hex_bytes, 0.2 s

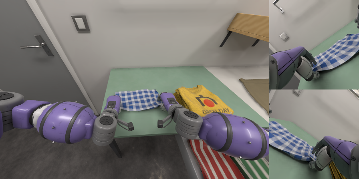R 147 416 306, -3 90 43, -6 -43 90, 28, tips 15 25 124, 21 69 125, 4 68 125, -13 69 122. L -89 418 290, -3 90 43, 5 43 -90, 28, tips 15 -25 125, 21 -68 126, 5 -66 125, -13 -68 122. Base. Head 0 45. Camera 1249, 0 71 71, 100 0 0

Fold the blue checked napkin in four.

7F57DA7EB800800800AB08038228107F97E280B8027EB80A80080080080B81B7EE800800800AA37FE7EE7F18008128048008008007FF7EB7F5800800800800800
